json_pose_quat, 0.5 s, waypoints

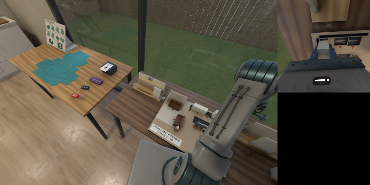R 494 -325 65, 0 0 -100, -97 23 0, 32. Base. Camera -4 173 777, 60 19 -78, 30 -95 0
{"arm": {"position": [0.494, -0.325, 0.065], "rotation": [0.002, 0.619, -0.785, 0.001], "gripper": 0.032}, "base": [0.000, 0.000, 0.000]}

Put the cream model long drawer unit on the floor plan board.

{"arm": {"position": [0.493, -0.323, 0.058], "rotation": [0.000, 0.608, -0.794, -0.003], "gripper": 0.020}}
